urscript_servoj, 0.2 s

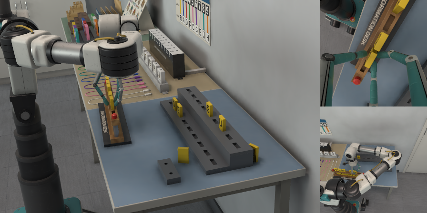R joints 96 50 -91 130 -86 88 -93, 326 -114 130, -4 4 -100, 99 -11 -4, 20, tips 0 -23 199, 12 6 199, -10 6 199. Torso joints 325. Base. Camera 141 -1666 813, 21 89 -42, 97 -25 -6
servoj([1.6679, 0.8730, -1.5964, 2.2762, -1.5069, 1.5327, -1.6305])
rq_move(226)
set_thumb([0.000, -0.023, 0.199])
set_index([0.012, 0.006, 0.199])
set_middle([-0.010, 0.006, 0.199])
set_torso([0.325])
set_base([0.000, 0.000, 0.0000])

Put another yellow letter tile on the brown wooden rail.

servoj([1.6850, 0.8727, -1.5817, 2.2750, -1.4805, 1.5468, -1.6307])
rq_move(185)
set_thumb([0.000, -0.033, 0.199])
set_index([0.025, 0.014, 0.199])
set_middle([-0.025, 0.015, 0.200])
set_base([0.000, 0.000, -0.0001])
